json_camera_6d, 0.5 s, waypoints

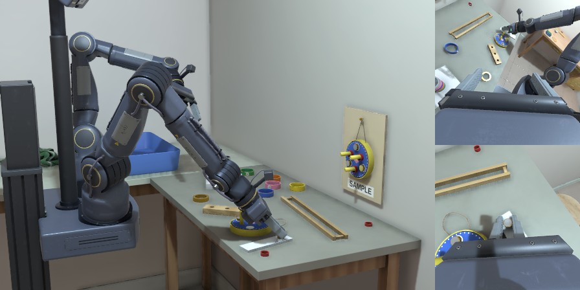R 172 236 1529, 69 70 20, 7 21 -98, 19. L -110 -109 1898, 30 74 -60, -69 -26 -67, 110. Base. Camera 579, -1 -98 -21
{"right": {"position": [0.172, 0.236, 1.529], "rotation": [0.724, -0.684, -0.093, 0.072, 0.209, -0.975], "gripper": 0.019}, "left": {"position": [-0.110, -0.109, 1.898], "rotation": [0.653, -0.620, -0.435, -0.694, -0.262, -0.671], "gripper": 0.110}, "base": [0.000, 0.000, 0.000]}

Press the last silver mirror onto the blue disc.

{"right": {"position": [0.170, 0.211, 1.526], "rotation": [0.723, -0.686, -0.081, 0.089, 0.209, -0.974], "gripper": 0.000}, "left": {"position": [-0.110, -0.109, 1.898], "rotation": [0.652, -0.621, -0.435, -0.695, -0.261, -0.670], "gripper": 0.110}, "base": [0.000, 0.000, 0.000]}
